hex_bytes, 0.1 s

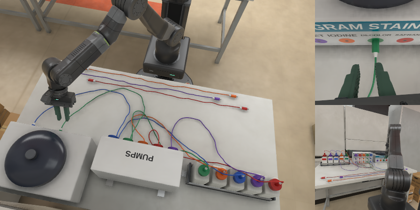R -354 874 384, -5 87 -49, -99 0 10, 24. Base. Camera 972, 5 89 46, 100 -6 0

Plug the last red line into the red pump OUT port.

7C16C37AF84E804770C82800800800
